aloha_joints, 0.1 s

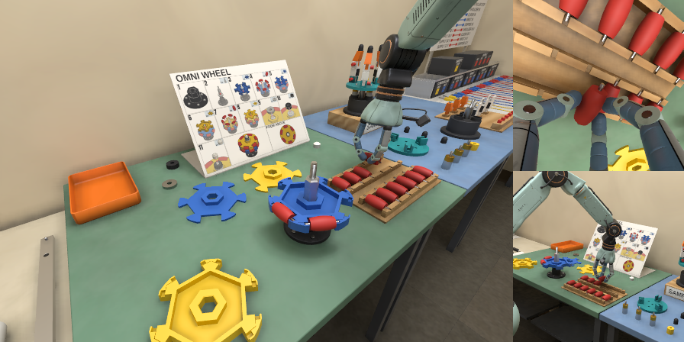R joints 38 29 98 18 52 -127, 389 -274 64, 1 16 -99, 21 96 16, 21, tips 0 -30 148, 11 7 147, -11 7 147. Torso joints 211. Base. Camera 183 350 376, 62 -60 -51, -71 -71 -2
[0.660, 0.505, 1.710, 0.313, 0.903, -2.225, 0.15, 0.000, -0.030, 0.148, 0.011, 0.007, 0.147, -0.011, 0.007, 0.147, 0.211, 0.000, 0.000, 0.000]

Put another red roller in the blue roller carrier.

[0.535, 0.448, 1.729, 0.202, 0.930, -1.871, 0.04, 0.000, -0.023, 0.146, 0.008, 0.004, 0.145, -0.008, 0.003, 0.145, 0.211, 0.000, 0.000, 0.000]
